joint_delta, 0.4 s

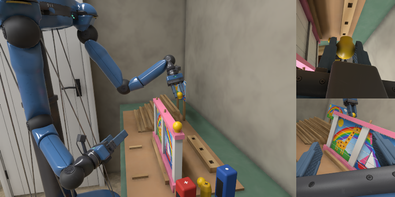R joints 33 -10 89 99 -106 52, 383 -158 209, 32 93 19, 79 -37 49, 94. L joints 19 25 100 33 -109 104, 598 273 272, 34 -43 -84, 92 35 19, 34. Torso joints 742. Base. Camera 691 -798 581, -24 92 -29, 97 25 -3

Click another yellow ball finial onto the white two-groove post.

R499499501500501500500 L376472619455478715490 B500500500
